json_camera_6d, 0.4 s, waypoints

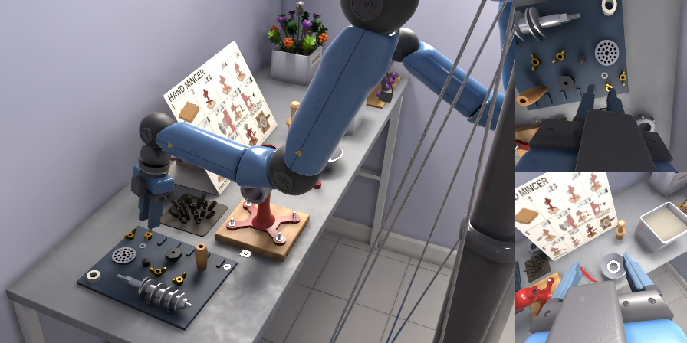R 202 -221 1456, -53 27 80, 71 -38 60, 78. L -246 107 1305, -16 87 47, -67 -44 59, 26. Base. Camera 901, 1 -83 -55
{"right": {"position": [0.202, -0.221, 1.456], "rotation": [-0.468, -0.884, -0.009, 0.706, -0.381, 0.597], "gripper": 0.078}, "left": {"position": [-0.246, 0.107, 1.305], "rotation": [-0.723, 0.219, -0.655, -0.672, -0.442, 0.594], "gripper": 0.026}, "base": [0.000, 0.000, 0.000]}

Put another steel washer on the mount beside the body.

{"right": {"position": [0.202, -0.221, 1.456], "rotation": [-0.468, -0.884, -0.010, 0.707, -0.381, 0.596], "gripper": 0.078}, "left": {"position": [-0.273, 0.135, 1.304], "rotation": [-0.660, 0.286, -0.694, -0.743, -0.381, 0.550], "gripper": 0.026}, "base": [0.000, 0.000, 0.000]}
